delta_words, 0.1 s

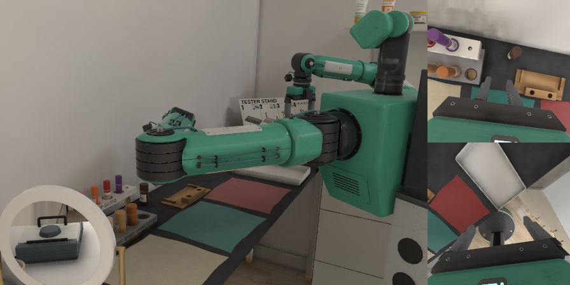R 336 300 1519, 0 100 0, 83 0 56, 110. L -155 447 1194, -31 94 15, 45 0 89, 35. Base. Camera 567, 1 26 97, 100 -3 0

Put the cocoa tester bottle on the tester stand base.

R down 1 tipaway 0 L left 13 down 1 away 38 tipaway 0 B500500500
